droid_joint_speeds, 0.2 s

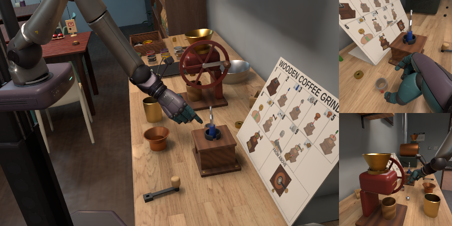R joints 16 53 16 107 36 -38 24, 646 -53 992, 57 29 -77, 45 -89 0, 40, tips 15 9 124, 15 84 126, 7 44 74, -10 40 66, -21 39 59. Torso joints 834. Base. Camera 771 -1069 1555, -18 87 -47, 98 14 -12

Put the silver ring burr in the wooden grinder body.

[0.05, 0.19, 0.02, -0.18, -0.26, 0.07, 0.01, 0.59, 0.000, 0.000, 0.000, 0.000, 0.000, 0.000, 0.000, 0.000, 0.000, 0.000, 0.000, 0.000, 0.000, 0.000, 0.000, 0.000, 0.000, 0.000, 0.00]
